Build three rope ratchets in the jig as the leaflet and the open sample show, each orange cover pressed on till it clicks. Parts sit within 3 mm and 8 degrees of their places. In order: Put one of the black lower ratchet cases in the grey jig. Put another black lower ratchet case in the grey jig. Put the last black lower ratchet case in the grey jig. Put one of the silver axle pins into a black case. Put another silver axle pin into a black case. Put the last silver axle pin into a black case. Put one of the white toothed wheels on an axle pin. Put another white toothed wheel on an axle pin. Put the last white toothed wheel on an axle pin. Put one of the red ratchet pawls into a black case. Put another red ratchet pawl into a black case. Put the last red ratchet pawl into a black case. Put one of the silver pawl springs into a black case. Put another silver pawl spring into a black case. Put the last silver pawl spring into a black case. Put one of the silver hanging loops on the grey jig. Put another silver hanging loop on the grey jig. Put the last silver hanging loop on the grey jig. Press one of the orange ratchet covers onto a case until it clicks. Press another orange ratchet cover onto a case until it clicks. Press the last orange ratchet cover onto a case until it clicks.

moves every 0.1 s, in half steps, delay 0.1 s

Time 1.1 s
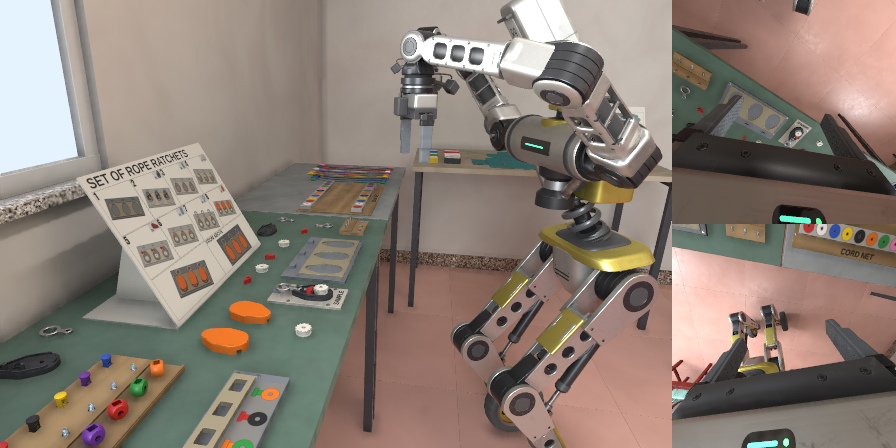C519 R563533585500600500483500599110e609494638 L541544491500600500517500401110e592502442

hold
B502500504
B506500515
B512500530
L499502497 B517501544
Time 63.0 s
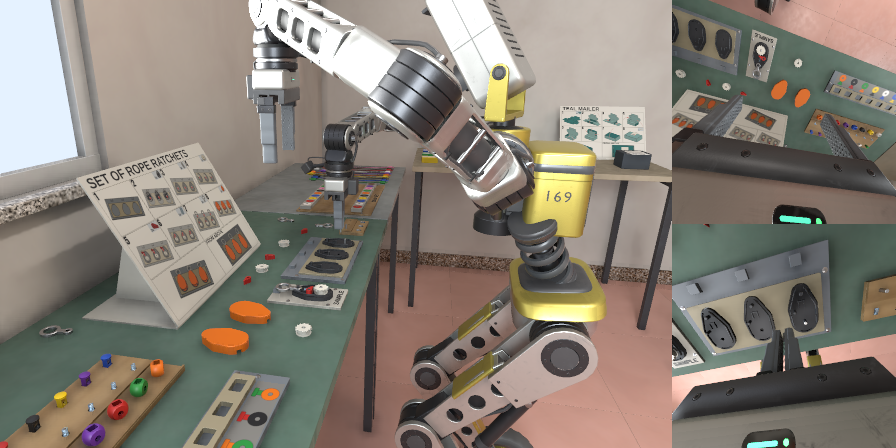C519 R501592511501600500522499597005e537528576 L476533432500600501486501401110e521507384

R493540455 L500500500
R497536480
R498520495
hold
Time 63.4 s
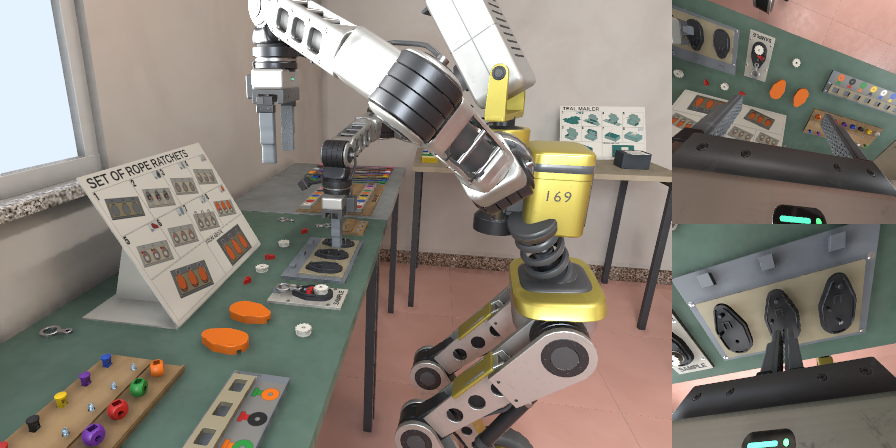C519 R500599503500600500522500597005e531532567 L476533432500600500486500401110e521508383

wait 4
R501500503
hold
hold
hold
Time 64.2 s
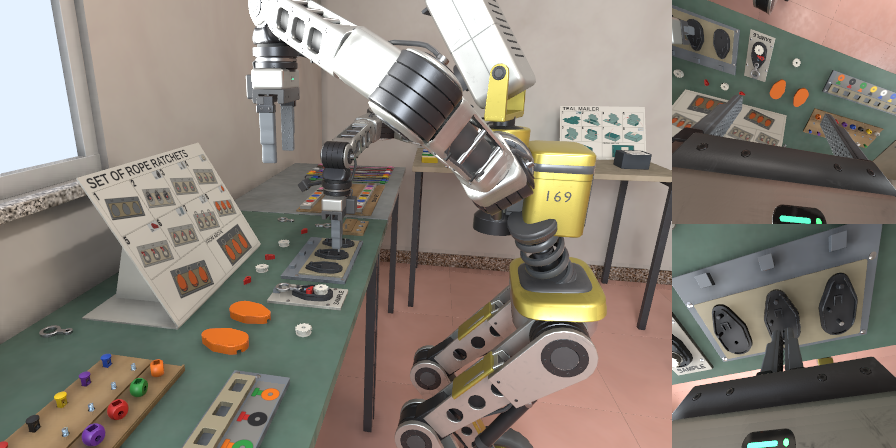C519 R500599503500600500522500598005e531532567 L476533432500600500486500401110e521508383

R500504500
R500508500
R500510500
R500510500
R500510500
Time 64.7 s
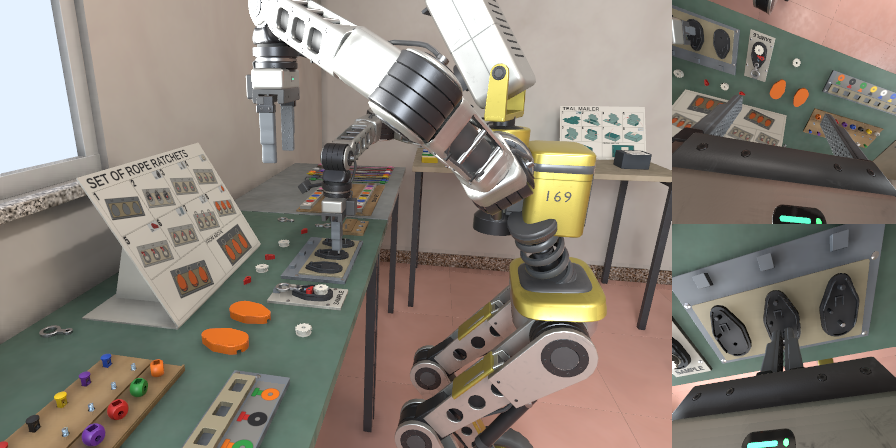C519 R500601503500600500522500597005e531533567 L476533432500600500486500401110e521508383

R500510500
hold
hold
hold
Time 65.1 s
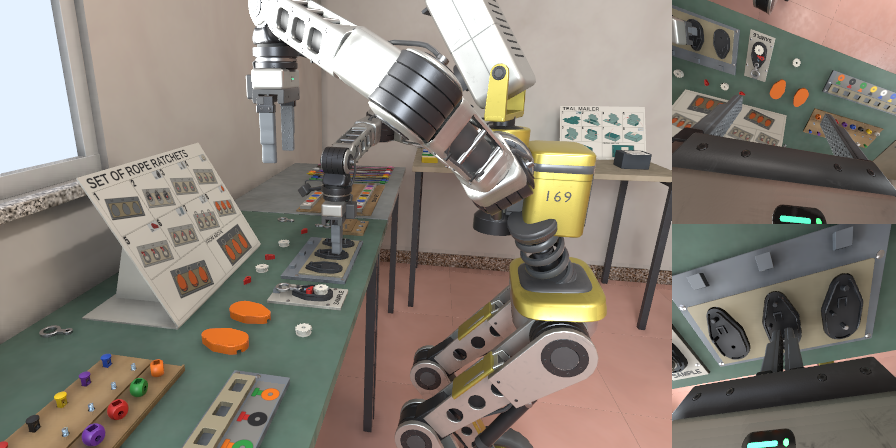C519 R500603503500600500522500597005e531534567 L476533432500600500486500401110e521508383

R500500500500500500510
hold
hold
hold
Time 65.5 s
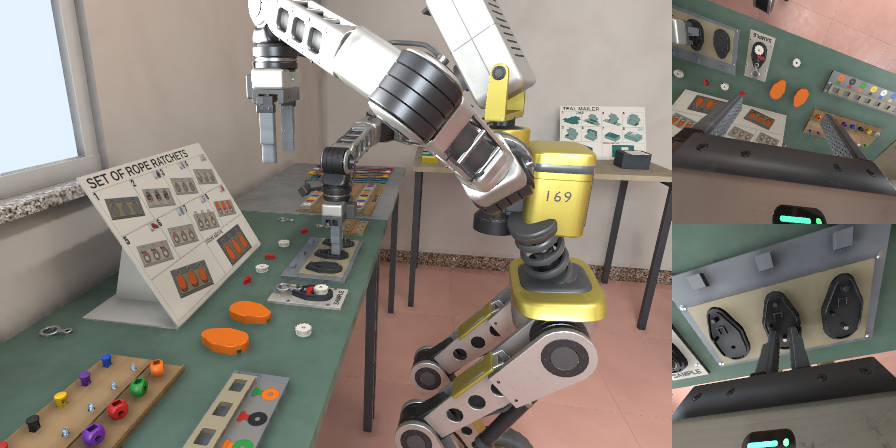C519 R500603503500600500522500597015e531534567 L476533432500600500486500401110e521508383

R500492500
R500478500
R501462507
R504450521
R506452551
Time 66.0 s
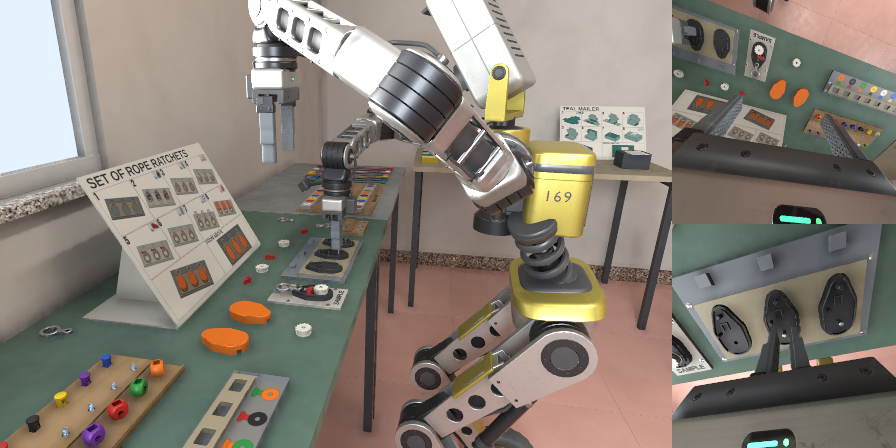C519 R500598503500600500522500597015e531532567 L476533432500600500486500401110e521508383

R510462585
R512478610e558486585
R514490618e565492584
R514498618
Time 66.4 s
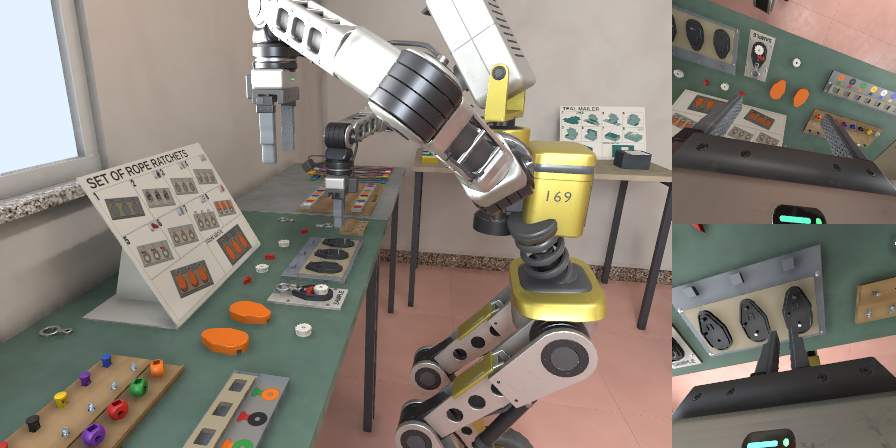C519 R502590520500600500522500597015e540528581 L476533432500600500486500401110e521508383

R515504613
R512514605
R511524595
R508530571
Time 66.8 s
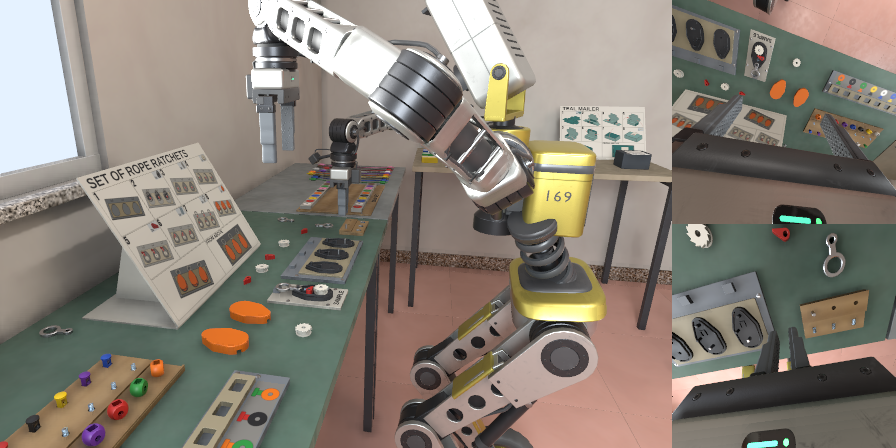C519 R505591544500600500522500597015e554530596 L476533432500600500486500401110e521508383

R505534540
R501528514
hold
hold
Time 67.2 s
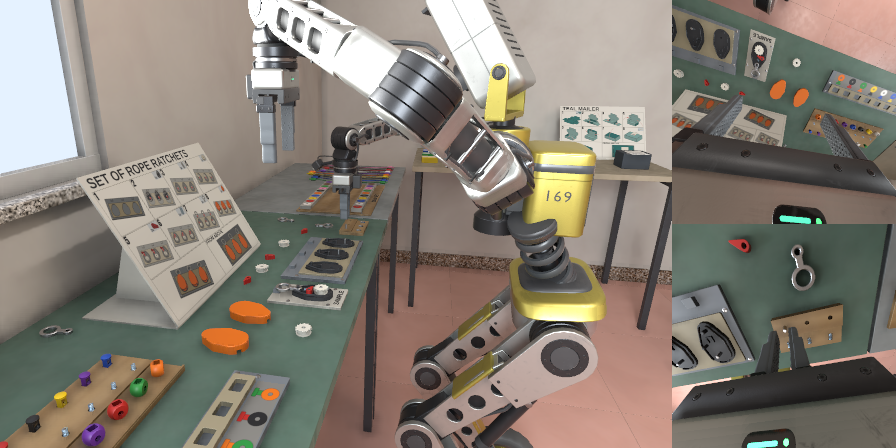C519 R506597554500600500522500598015e560534601 L476533432500600500486500401110e521508383

hold
hold
R500510500
R500522500500498500500
R500524500
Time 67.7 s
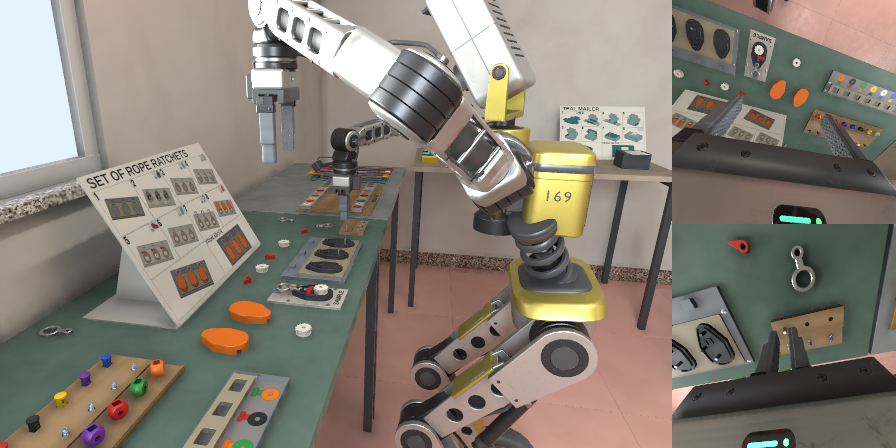C519 R506598554500600500522500597015e560534601 L476533432500600500486500401110e521508383

R500518500
R500514500
R500510500
R500506500
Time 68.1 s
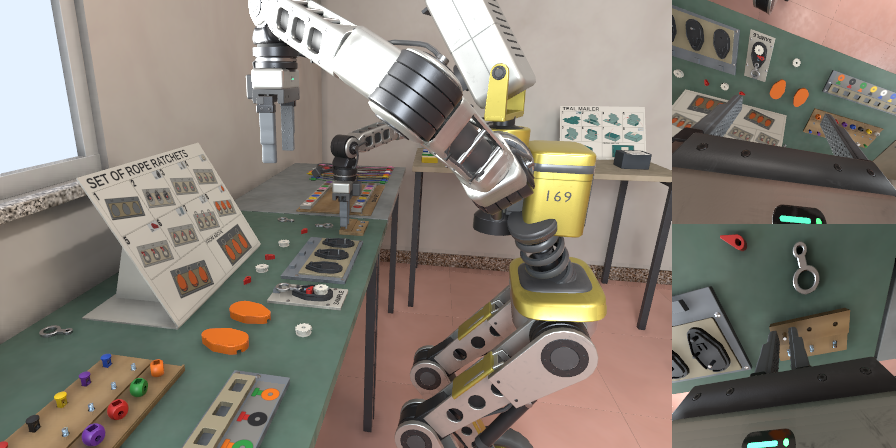C519 R506603554500600500521500598015e560536601 L476533432500600500486500401110e521508383

Re502494501
hold
hold
R500500500500500500485
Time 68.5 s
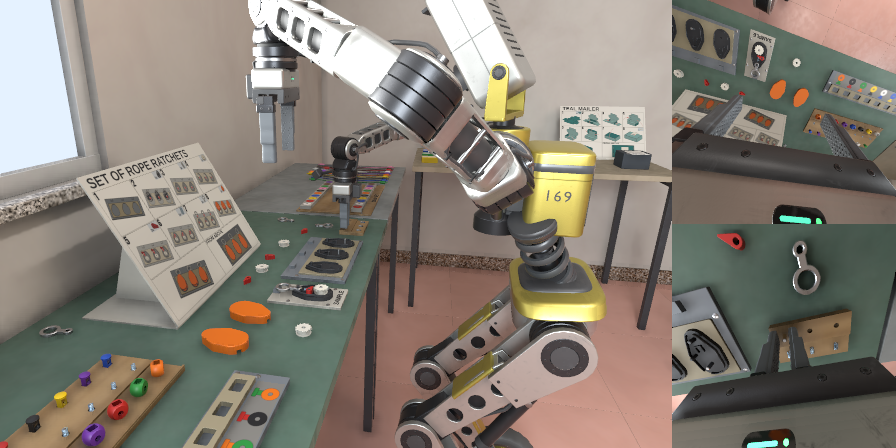C519 R506603554500600500521500598015e560536600 L476533432500600500486500401110e521508383

hold
hold
hold
R500496500
R500484500
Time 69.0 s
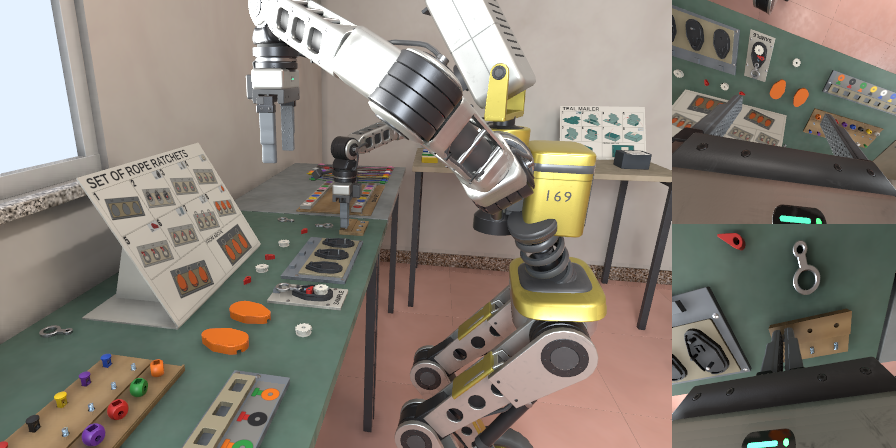C519 R506603554500600500521500598005e560536600 L476533432500600500486500401110e521508383

R500466496
R498450476
R493442450
R486452414
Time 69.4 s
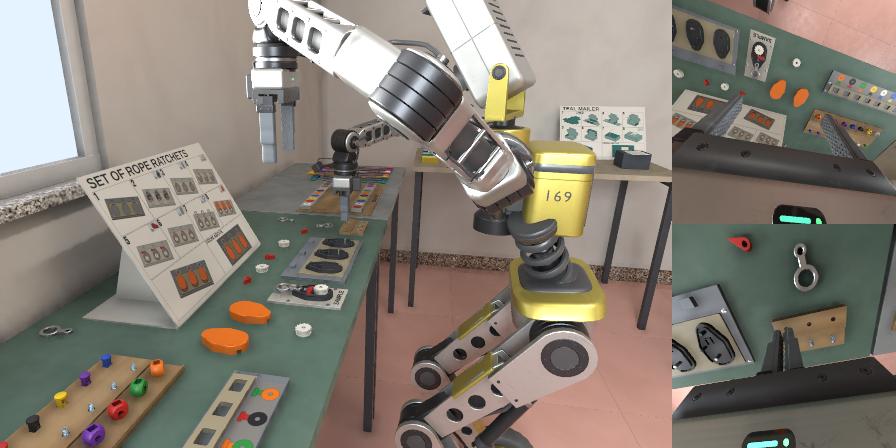C519 R506597552500600500522500598005e559533600 L476533432500600500486500401110e521508383

R482468385e427474434
R481484370500502500500e421476419
R482492368
R482498368
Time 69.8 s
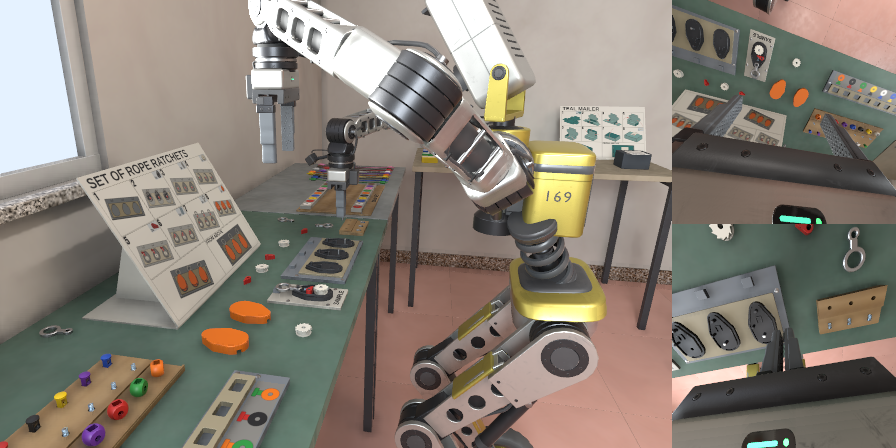C519 R502589530500600501522499598005e545528587 L476533432500600500486500401110e521508383

R482502371
R483508378
R484514386
R485526395
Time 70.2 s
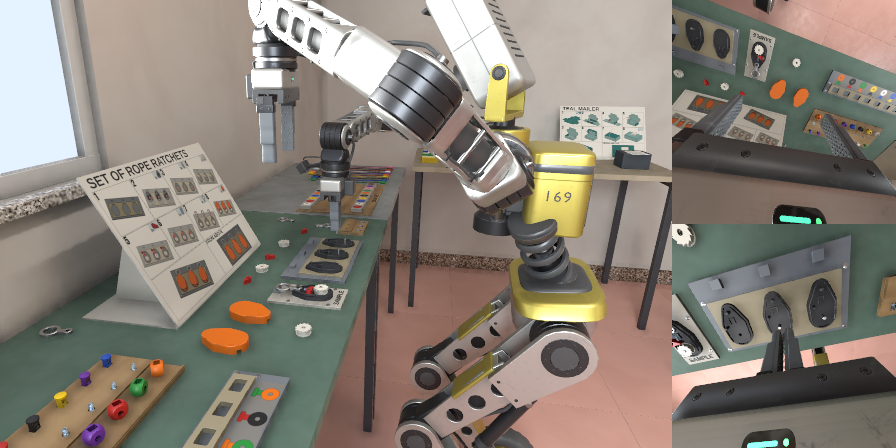C519 R498590500501600500522499597005e530528561 L476533432500600500486500401110e521508383

R486536410
R491542442
R496540475
R498526495
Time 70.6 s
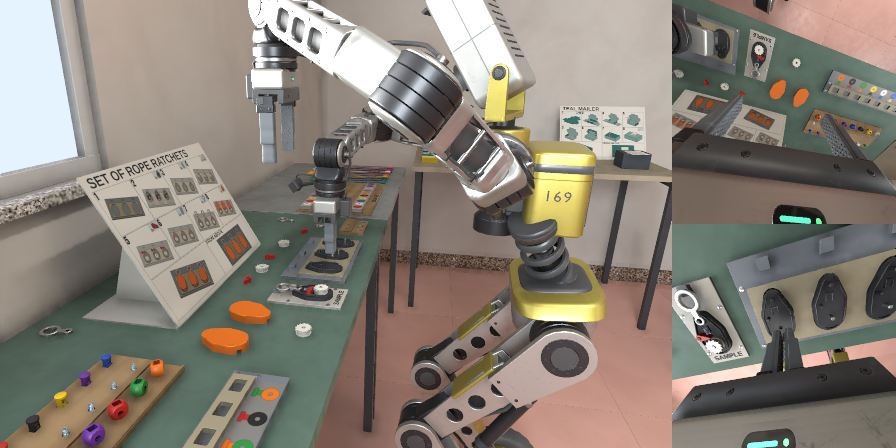C519 R496596484500600500522499597005e526532549 L476533432500600500486500401110e521508383

hold
R500500500500502500500
hold
hold
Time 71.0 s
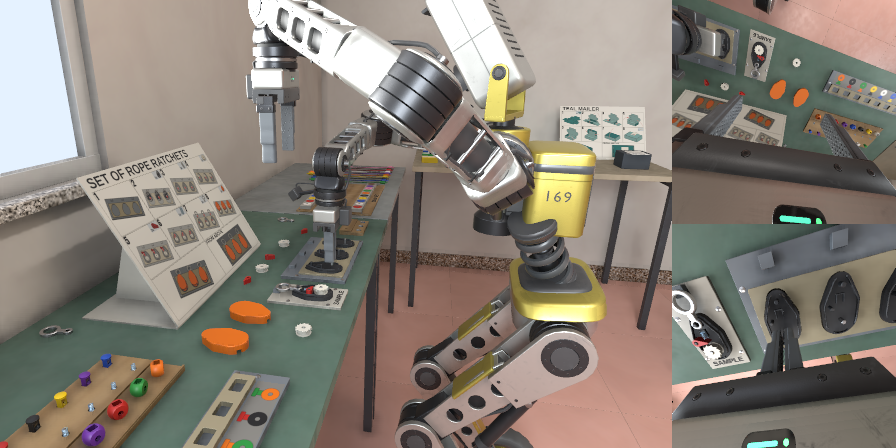C519 R496600483500600500523500597005e526534548 L476533432500600500486500401110e521508383

R499504502
R499508502
R499510502
R500510500
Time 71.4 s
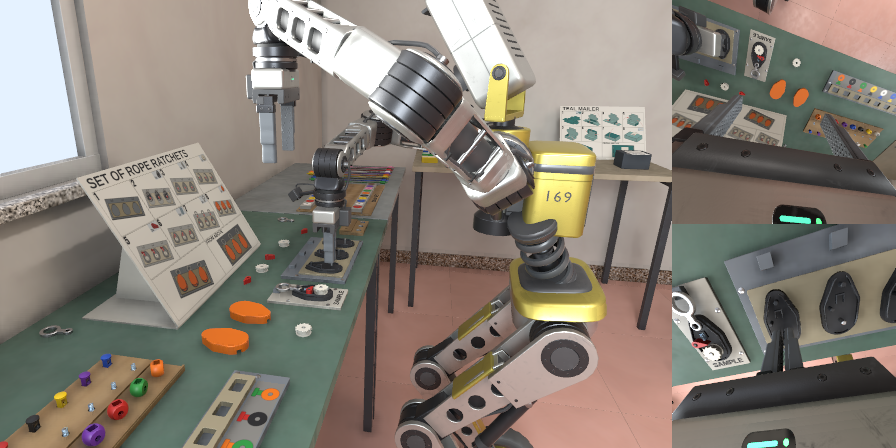C519 R496600483500600500523500597005e526534548 L476533432500600500486500401110e521508383

R500510500
R500508500
R500504500
hold
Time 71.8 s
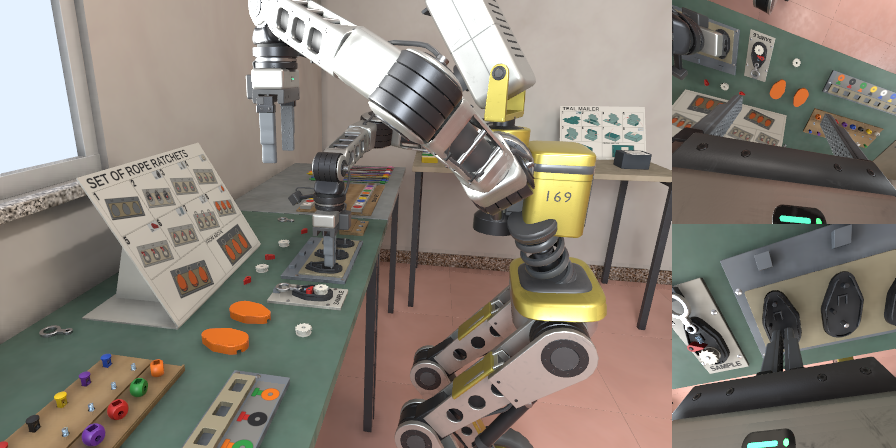C519 R496602483500600500523500597005e526535548 L476533432500600500486500401110e521508383

hold
R500500500500500500510 L500500500500500500460
L500500500500500500460
L500500500500500500460
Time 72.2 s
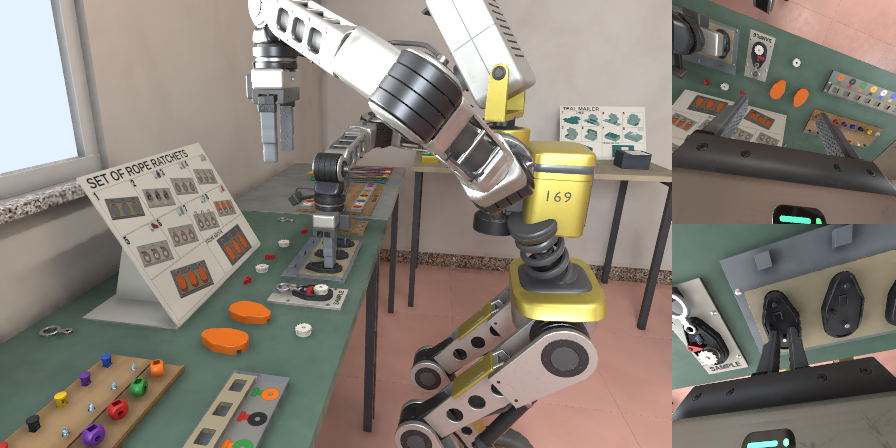C519 R496603483500600500523500597015e526536548 L476533432500600500486500401080e521508383

L500500500500500500470
hold
hold
R500492500 L501510498500498500500
R500478500 L503526495500496500500
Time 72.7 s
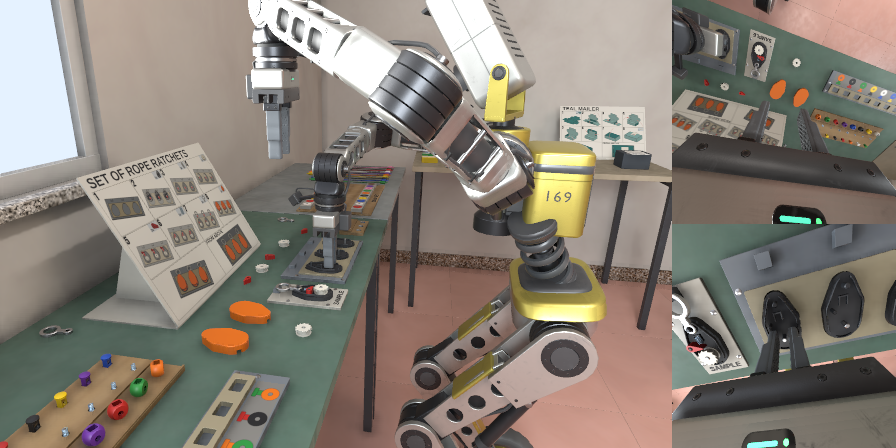C519 R496603483500600500523500597015e526536548 L476533432500600500486500401040e521508383

R502460505e505472507 L508554490500492500500
R506442515 L511586484500488500500
R512430536500504500500 L515610481500486500500
R519422565500506500500 L516620479500486500500e519558458
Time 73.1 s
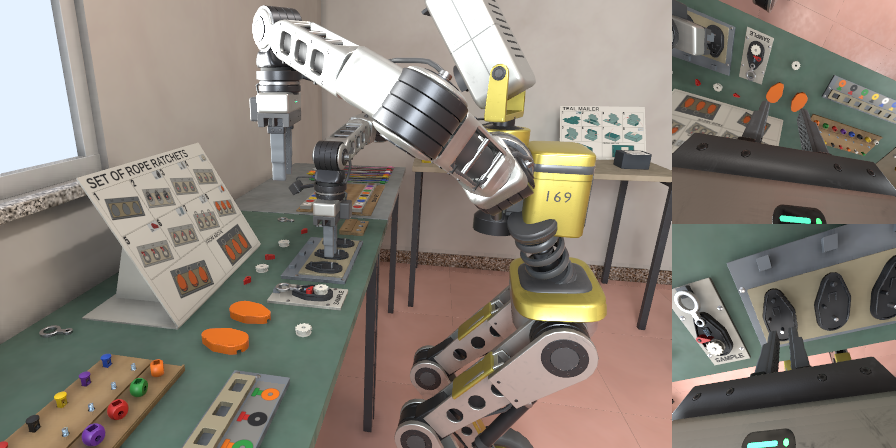C519 R496595485500600500523500597015e526530550 L478544430500600500492500400040e522514379

R524422589500508500500 L517620482500486500500e520556463
R528428598500510500500 L517616482500486500500e523552467
R530436602501510498500 L515614481500486500500
R531440604501510498500 L514608483500488500500
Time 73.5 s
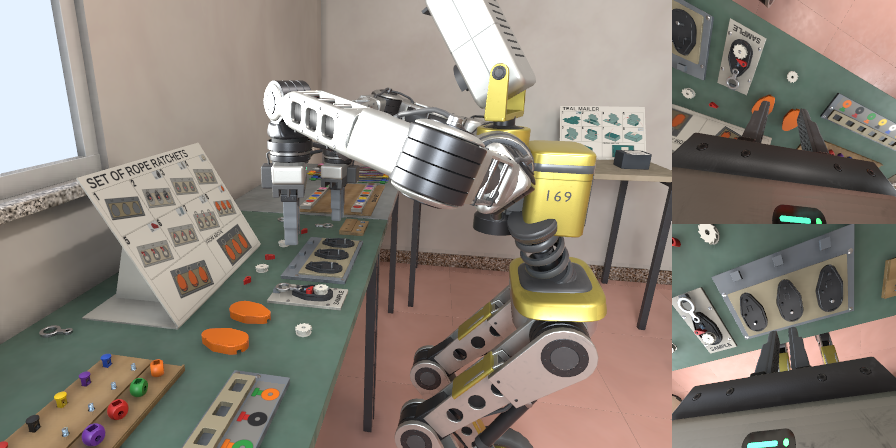C519 R501579501499600500529501596015e534522566 L481569426500600500502500400040e526526371

R530444606501510498500 L512602486500490500500
R531446609501510498500 L510594487500492500500
R531446609501510498500e574486573 L508580490500494500500e508534490
R531444609501510498500e578488566 L505560496500496500500
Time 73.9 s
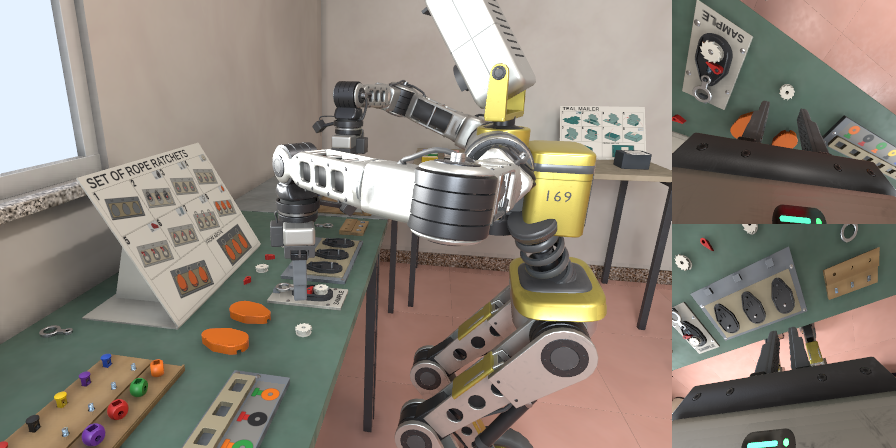C519 R508565527500600500537500593015e551517588 L484594422500600500511500401040e530537366

R531444609501510498500e579494560 L502538497
R531446609501510498500e575498551
R531444609501510498500e572500543 L500502500
R531444609501512498500e576490533
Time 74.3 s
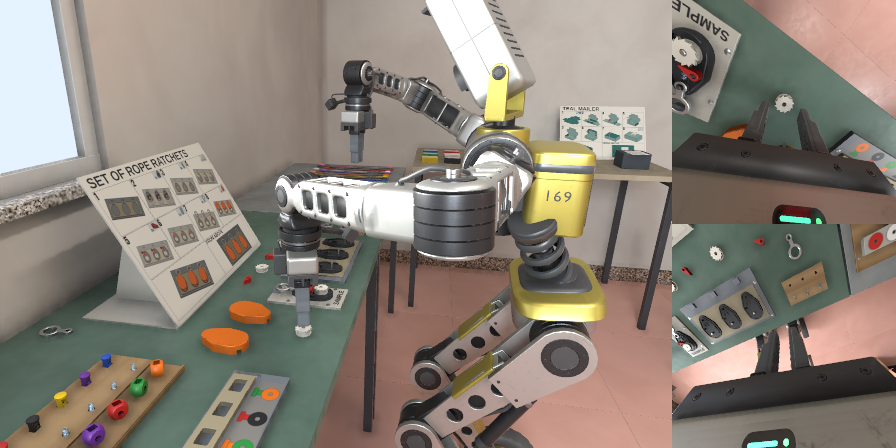C519 R514554547500600500542500591015e563516597 L484600422500600500512500401040e530538366

R531444609500512500500e579478523
R530444606500510500500e579468514
R529446603501510498500e571468505
R529448601503510499500e560470499
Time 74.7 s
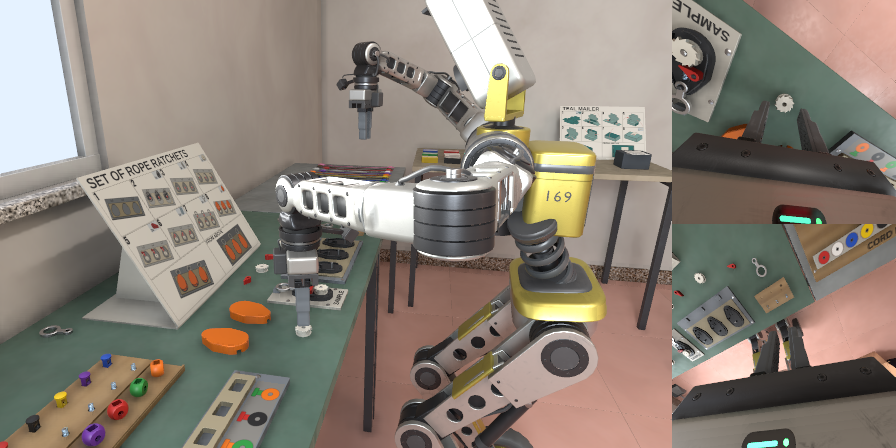C519 R521542570500600499549501587015e580512603 L484600422500600500512500401040e530538366

R524458584502508501500e546476496
R517470560e528482495
R509484533501502498500
R502494513
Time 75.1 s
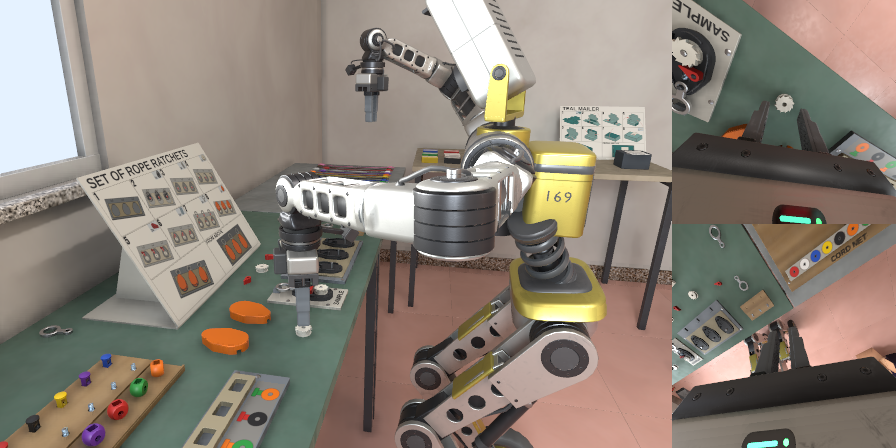C519 R526533587500600499554501584015e590508603 L484600422500600500512500401040e530538366

hold
hold
hold
hold
hold
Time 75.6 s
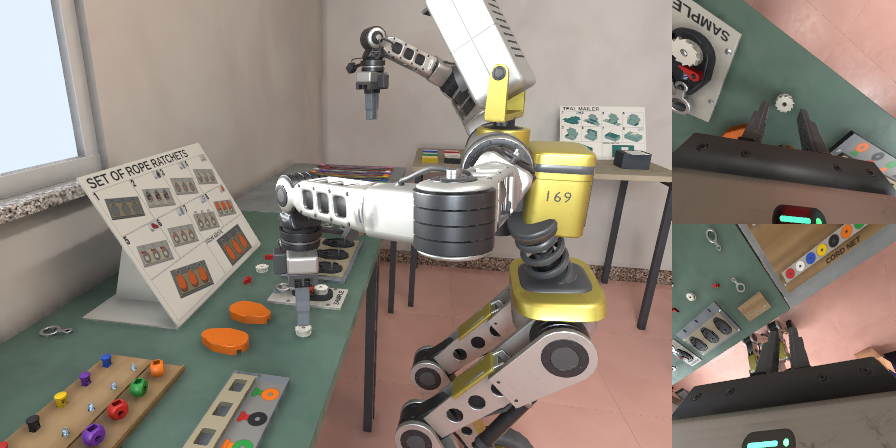C519 R526533589500600500555500584015e590507603 L484600422500600500512500401040e530538366

hold
R498500499
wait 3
L500514500
L501528498500498500500
L501528498
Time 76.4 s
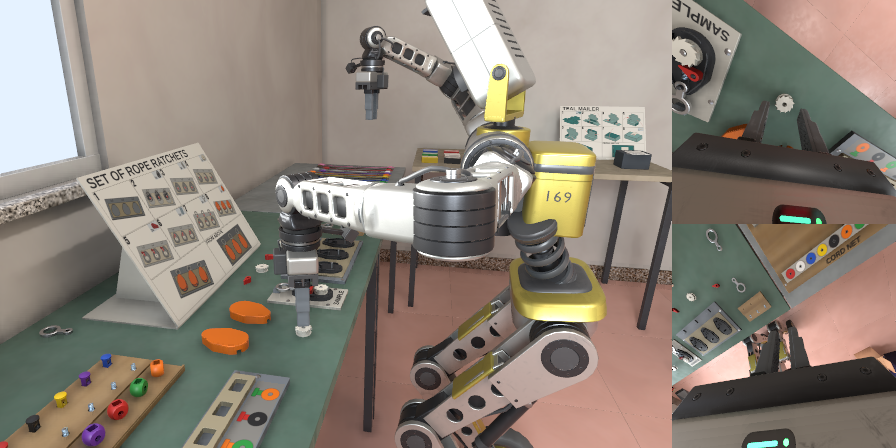C519 R526533589500600500555500584015e590507602 L484601422500600500512500401040e530538366

L502520501
L499514502
L500510500
hold
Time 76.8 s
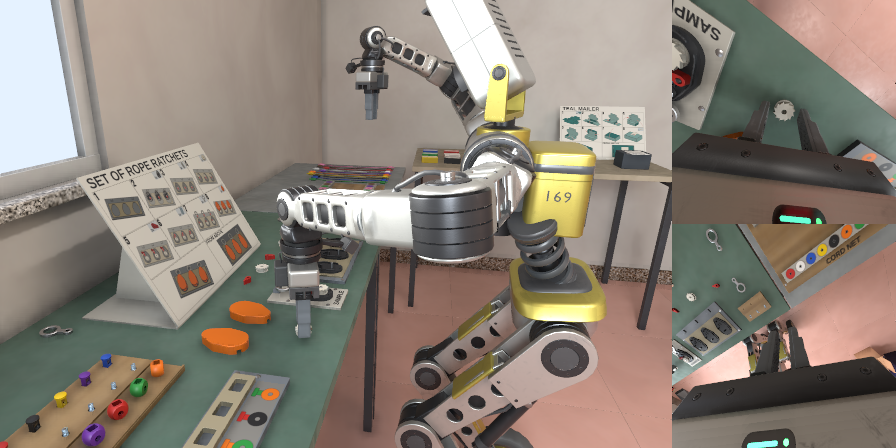C519 R526533589500600500555500584015e590507602 L485606422500600500513500401040e529539367

hold
hold
L500500500500500500460
hold
hold
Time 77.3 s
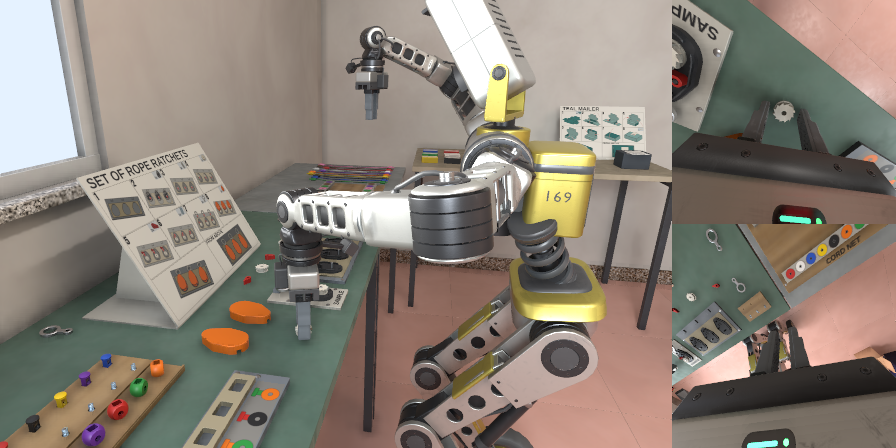C519 R526533589500600500555500584015e590507602 L485607422500600500513500401032e529539367

hold
L500492500
L500478500
L501460507
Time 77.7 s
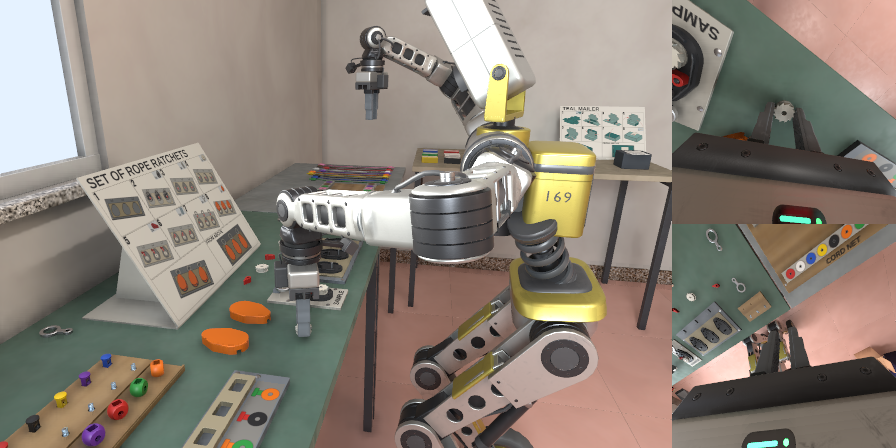C519 R526533589500600500555500584015e590507602 L485606422500600500513500401027e529539367

L503444515
L509438542500502500500
L516444578500504500500
L521460606500506500500
